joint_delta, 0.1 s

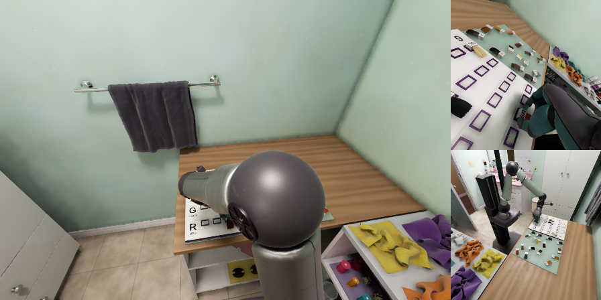R joints -45 20 -12 112 -29 71 134, 397 107 47, 0 0 -100, 8 -100 0, 9, tips 15 30 124, 15 63 126, 7 45 63, -10 42 56, -22 42 51. Torso joints 520. Base. Camera 28 148 639, 79 -6 -61, -7 -100 0

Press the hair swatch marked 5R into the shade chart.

R500506500503500491505491t501516495i503484494m500500500r500500500l501500500
